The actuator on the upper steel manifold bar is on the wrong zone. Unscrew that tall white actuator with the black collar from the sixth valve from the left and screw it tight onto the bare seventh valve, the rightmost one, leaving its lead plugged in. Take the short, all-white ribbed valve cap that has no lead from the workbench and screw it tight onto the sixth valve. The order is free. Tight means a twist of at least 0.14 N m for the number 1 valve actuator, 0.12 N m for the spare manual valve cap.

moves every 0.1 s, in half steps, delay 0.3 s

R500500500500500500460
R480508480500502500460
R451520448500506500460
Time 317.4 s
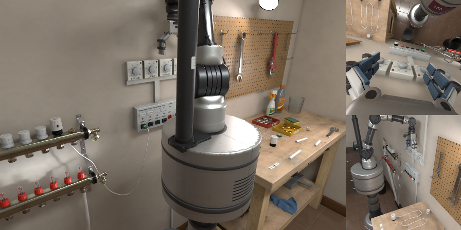C520 R501530549500600500421500439120e522457470

R432526425500508500460
R426528417500508500460
R427528422500508500460
R427530423500508502466
R427528422500508502500
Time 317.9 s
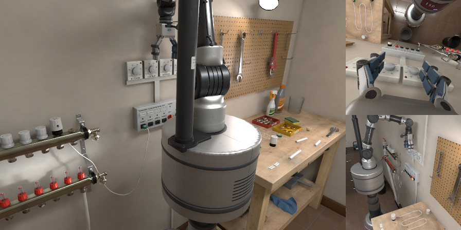C520 R491534537500600500418500442097e521455464

R428528420500508502500
R428528420498508501500
R427530422498506501500
R427530423498506501500
R425530423500508500500
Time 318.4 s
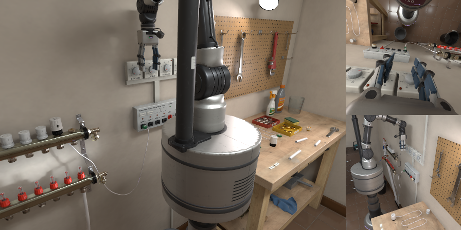C520 R472542516500600501414501448058e519453454

R422530424500508500500
R420530426500508502500
R418528432498508501500
R417528436498508501500
R412530440500508502500
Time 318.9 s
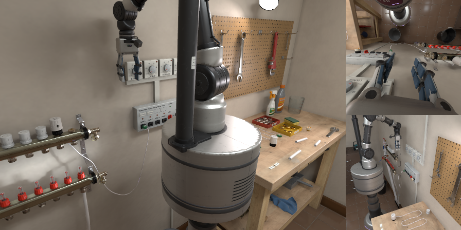C520 R452550496501600501411501454058e514453451

R409530444500508502500
R407530445498508501500
R406530449498508501500
R404530455500508502500
R399528458500508502500
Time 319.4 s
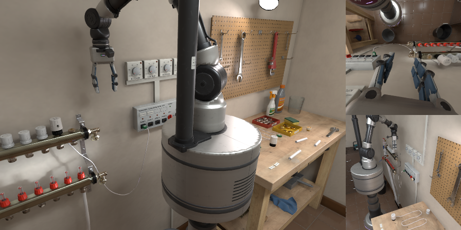C520 R429557479501600501408501461058e500457451

R399528460500508502500
R399530460500508502500
R399530458500508502500
R399530458500508502500
R425524471
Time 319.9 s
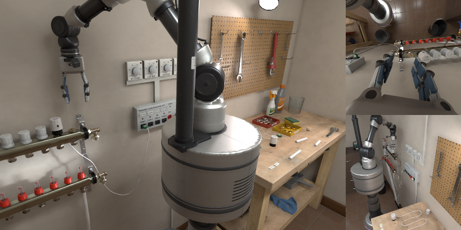C520 R404565467501600500405501468058e479468451

R464512487500502502500
hold
hold
hold
hold
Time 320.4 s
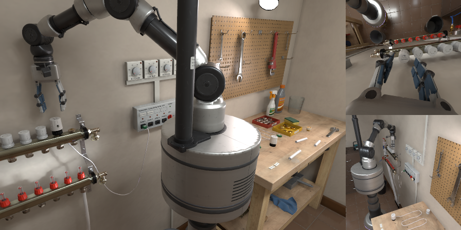C520 R386570459501600500404501473058e463482448

hold
R499500504
hold
hold
hold
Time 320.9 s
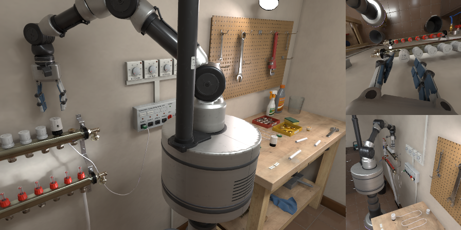C520 R386570460500600500404500473058e464481448

hold
R500518498
R497536497
R496546499
R496544499
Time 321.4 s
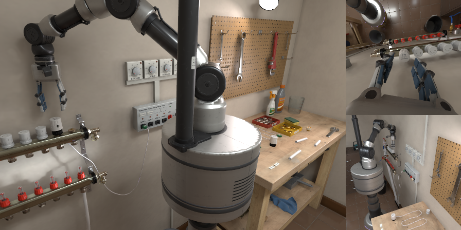C520 R386570460500600500404500473058e463481448

R498544500
R499540498
R500528500
R500510500
hold
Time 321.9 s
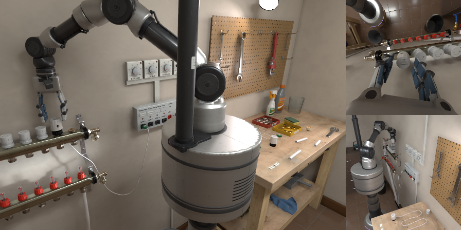C520 R385582460500600500404500473058e460485449

hold
hold
hold
hold
R500498498
hold
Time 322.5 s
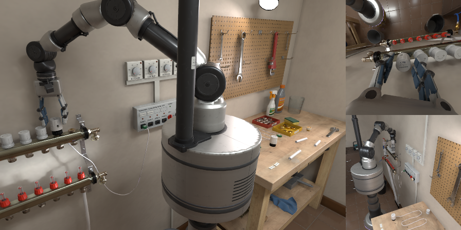C520 R385584459500600500404500473058e459486449

hold
hold
R500500500500500500479
hold
hold
hold
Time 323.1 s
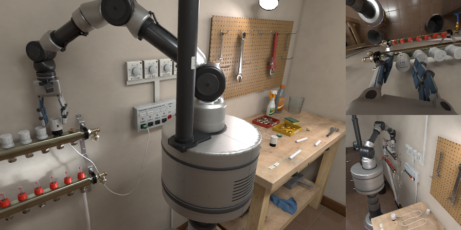C520 R385584459500600500404500473058e459486449

hold
hold
R500500500500524500500
R500500500500568500500
R500500500500600500500
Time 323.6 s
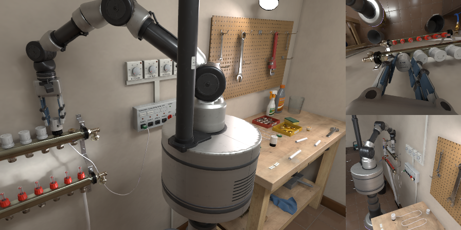C520 R385584459500600500404500473040e459486449

R500500500500612500500
R500500500500612500500
R500500500500614500500
R500500500500612500500
R500500500500612500500
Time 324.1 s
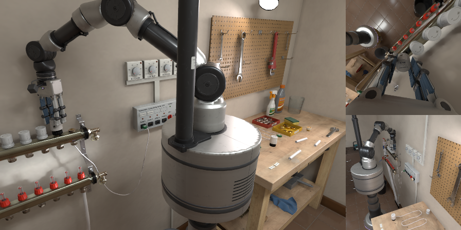C520 R385584459500600500410500544039e459486449

R500500500500588500500
R500500500500544500500
hold
hold
hold
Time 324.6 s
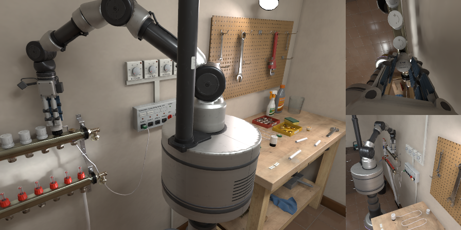C520 R385584459500600500478500598039e459486449

hold
R500500500500500500514
hold
hold
hold
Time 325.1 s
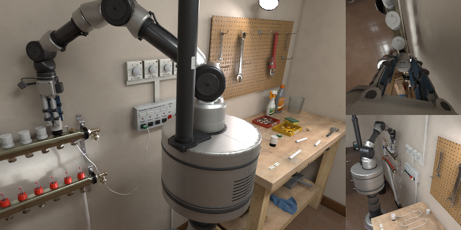C520 R385584459500600500480500598040e459487449

R500504500502498500500
R500516500505498503500
R500530498509500506500
R502536499510500509500
R500538498510500509500
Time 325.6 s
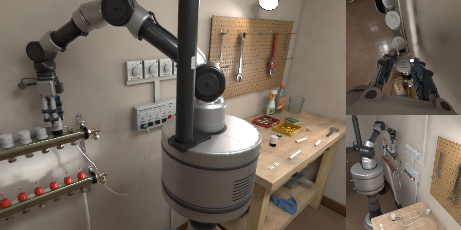C520 R385584459500600500479500598054e459487449

R500536500510500509500
R500534502510500509500
R500522500
hold
hold
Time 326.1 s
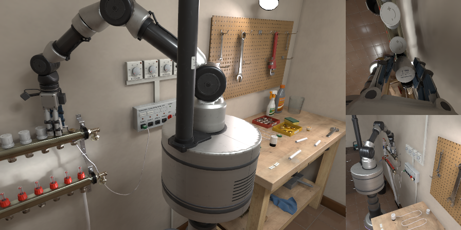C520 R385594459492599510480489597054e459486446

hold
R498500501502500500480
R497500505504494501500
R497500503507464498500
R500500502508430492500
R501500502509414488500
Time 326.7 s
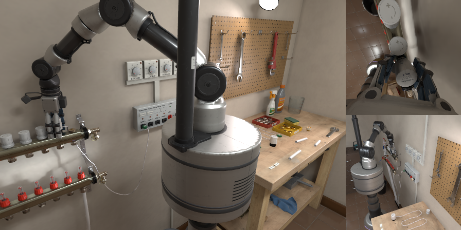C520 R385596459490599512480486597053e459487445

R503498505511408488500
R502498507513406489500
R501498504515414491500
R501498504512444495500
R499496506508476500500
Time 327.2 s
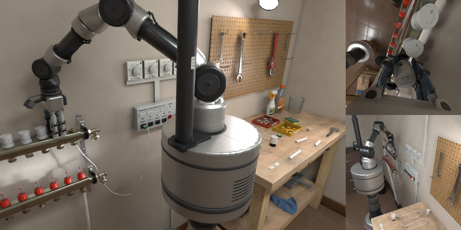C520 R385597459491599510424486563042e459487446

hold
R499496506
hold
R499496506506500501510
R501496502504504501504
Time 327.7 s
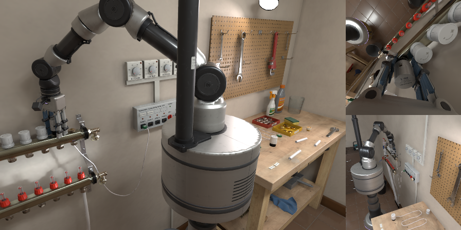C520 R385597459491599510407488534041e459487446

R504496499501510502500
R507496496497534503500
R503500497494564507500
R503500497494582509500
R505500497493588511500
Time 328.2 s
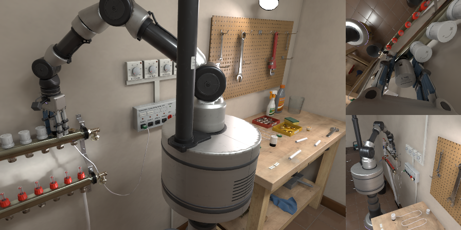C520 R385596459491599511409487540047e459487445

R505500497493586511500
R503500497493588511500
R503500497496562507500
R505500497499528504500
hold
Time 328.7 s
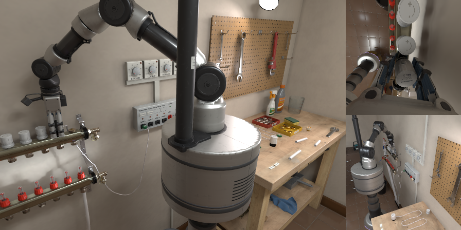C520 R385596459491599511461486591047e459487445

hold
hold
R501500496500502500487
R498500500501502502500
R495500505503494503500
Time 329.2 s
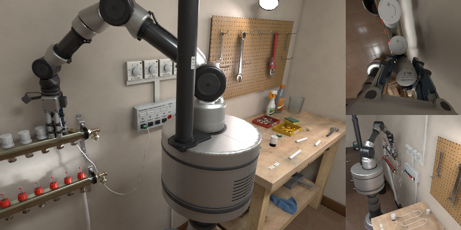C520 R386596459491599512480487597047e459486445

R495500503507462498500
R495500503512430493500
R497500503515412491500
R497500503517408492500
R495500503517408492500
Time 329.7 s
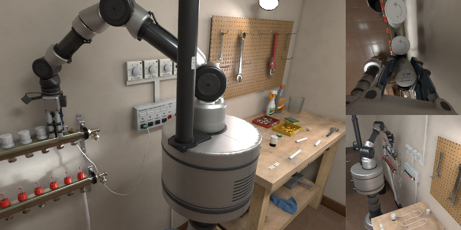C520 R385596460491599510463487592042e459487446

R495500503518414494500
R495500503515444498500
hold
hold
hold
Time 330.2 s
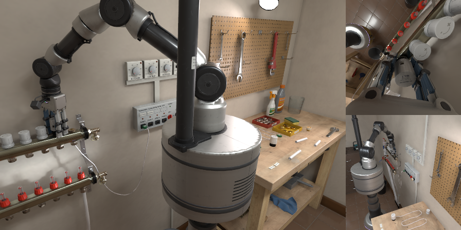C520 R385596460491599510408488538041e459487446

R499500498503520505510
R501500494500540506505
R504500493498558508500
R503500497496570509500
R504500499495576511500
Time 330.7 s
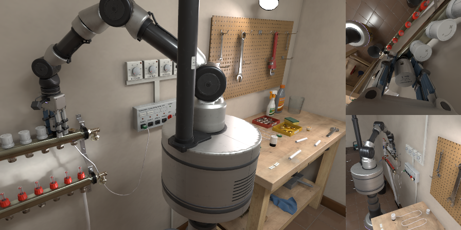C520 R385596459492599511410488543045e459487446

R504500499495576511500
R503500497494576509500
R503500497494572509500
R505500497497546505500
hold
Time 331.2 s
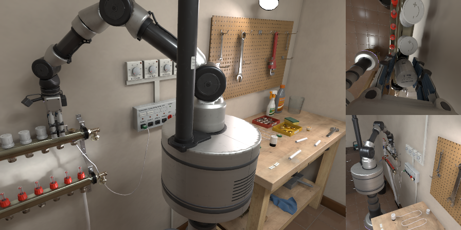C520 R385596459491599512454485588048e459486445

hold
hold
hold
R498500501501500502486
R495500505503494503500
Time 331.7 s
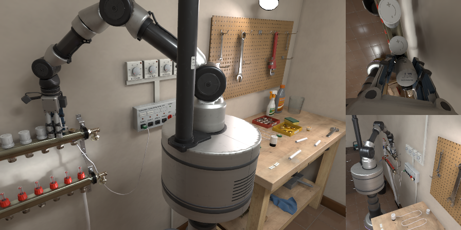C520 R386596459491599512480487597048e459487445

R495500505507464498500
R497500503508430492500
R499500504511412490500
R499500504515408491500
R497500503515408491500
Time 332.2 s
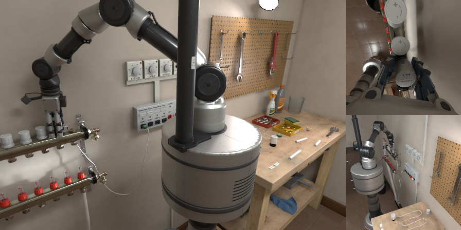C520 R385596460490599512463486592043e459487445

R497500503517414492500
R497500503513446497500
R495500503508478500500
hold
hold
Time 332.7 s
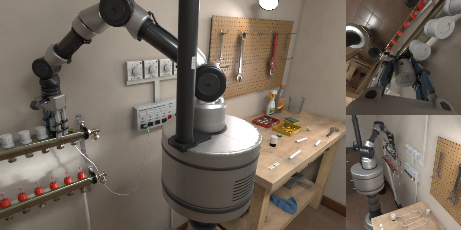C520 R385596460491599511411488543041e459487446

hold
R499500498501516504510
R501500494499534506505
R504500493498554508500
R503500497496570509500
